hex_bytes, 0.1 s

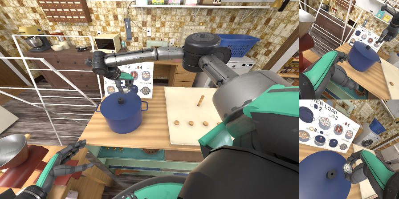R -134 341 443, 0 100 1, 49 -1 87, 27, tips 14 26 124, 25 69 125, 7 68 125, -11 43 56, -22 42 51. L -248 425 142, 69 47 56, 63 0 -78, 90, tips 15 6 124, 21 -99 126, 4 -100 125, -12 -100 122, -28 -100 105. Base. Head -32 42. Camera 594, 1 68 73, 100 -1 0

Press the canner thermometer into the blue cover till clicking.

8577B37FB800800800DF68008008008008008008008008008008008008008008008008008008008008000E4800800800800800800800800800800800800800800800800800800800800
